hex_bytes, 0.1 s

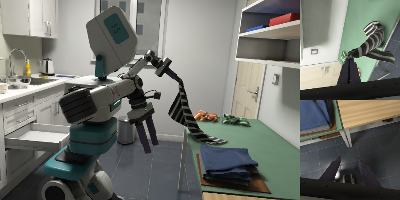R 31 373 896, 34 94 -4, -42 12 -90, 61. L 210 185 1616, 81 57 12, -51 79 -34, 3. Base. Camera 1353, 1 20 98, 100 -7 0

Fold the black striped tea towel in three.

80080080080080080086F800800800800800800FFF80B800800
